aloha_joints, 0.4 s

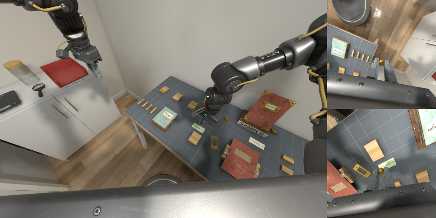R joints 111 31 -126 130 -60 -1 -119, 409 -229 102, 0 0 -100, 84 54 0, 16. L joints 127 24 -126 83 -76 35 110, 584 280 303, 0 0 -100, 53 85 0, 16. Torso joints 717. Base. Camera 125 -4 606, 62 -4 -79, -6 -100 0
[2.221, 0.422, -2.205, 1.443, -1.324, 0.618, 1.925, 0.15, 1.930, 0.532, -2.193, 2.263, -1.047, -0.022, -2.085, 0.15, 0.717, 0.000, 0.000, 0.000]

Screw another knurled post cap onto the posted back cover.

[2.220, 0.423, -2.206, 1.442, -1.324, 0.618, 1.923, 0.08, 1.908, 0.469, -2.171, 2.209, -1.043, -0.006, -2.093, 0.08, 0.717, 0.000, 0.000, 0.000]
